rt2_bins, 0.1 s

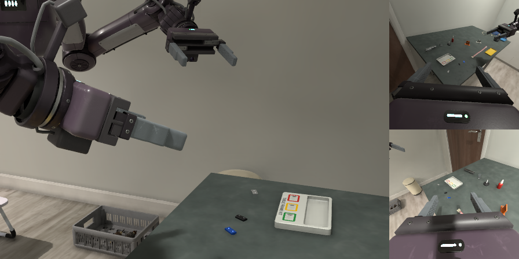R 458 -241 212, 57 71 -41, 77 -63 -3, 80. L 425 217 247, 57 -74 -36, -78 -63 5, 110. Camera 625 -707 345, -23 94 -26, 97 24 0

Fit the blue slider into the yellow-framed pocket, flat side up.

0 133 143 119 119 137 126 110 128 128 128 128 128 128 0
